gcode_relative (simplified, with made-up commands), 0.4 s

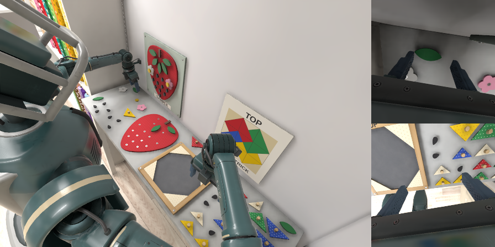R 369 -288 169, 1 0 -100, 8 -100 0, 110. L 556 496 43, 17 -2 -99, -8 -100 1, 74. Base. Camera 79 -434 742, 52 49 -70, 75 -66 9

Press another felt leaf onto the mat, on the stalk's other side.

T2 G91 G1 X2.7 Y5.1 Z-12.6 A-0.3 B0.0 C-0.1 S74.2
